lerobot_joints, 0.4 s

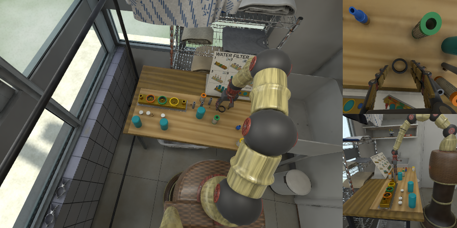R joints 14 45 37 73 0 26 -14, 617 -147 47, -1 0 -100, 0 100 0, 68. Torso joints 400. Base. Camera 43 192 1070, 44 2 -90, 5 -100 0
{"j1.pos": 14.1, "j2.pos": 44.6, "j3.pos": 36.9, "j4.pos": 72.8, "j5.pos": 0.1, "j6.pos": 25.7, "j7.pos": -14.2, "grip.pos": 51, "t1.pos": 399.6, "forward.pos": 0.0, "left.pos": 0.0, "turn_left.pos": 0.0}

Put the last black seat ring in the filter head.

{"j1.pos": 14.1, "j2.pos": 45.8, "j3.pos": 37.0, "j4.pos": 72.0, "j5.pos": 0.1, "j6.pos": 25.1, "j7.pos": -14.2, "grip.pos": 51, "t1.pos": 399.6, "forward.pos": 0.1, "left.pos": 0.1, "turn_left.pos": 0.0}
